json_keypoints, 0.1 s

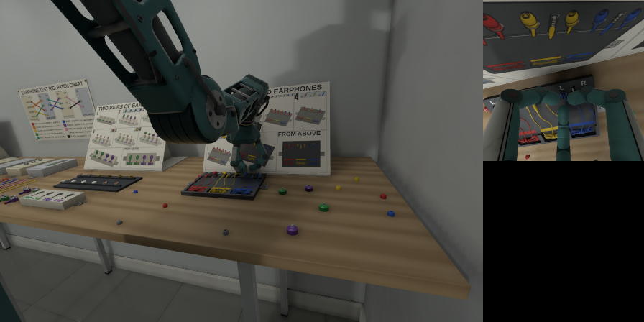R 339 436 27, 0 1 -100, 24 -97 -1, 15, tips 0 -16 136, 14 8 136, -13 8 137. Base. Camera 195 -172 255, 20 93 -30, 97 -24 -10
{"arm": {"points": [339.6, 434.5, 147.4, 334.9, 452.5, 27.6, 343.3, 418.9, 27.2], "thumb": [0.0, -15.7, 136.2], "index": [13.8, 8.0, 136.2], "middle": [-13.3, 7.7, 136.6]}, "base": [0.0, 0.0, 0.000]}

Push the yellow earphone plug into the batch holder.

{"arm": {"points": [325.2, 435.0, 156.8, 320.0, 454.3, 36.9, 331.2, 417.2, 36.7], "thumb": [0.0, -17.7, 136.2], "index": [15.8, 9.0, 136.2], "middle": [-14.4, 8.2, 136.7]}}
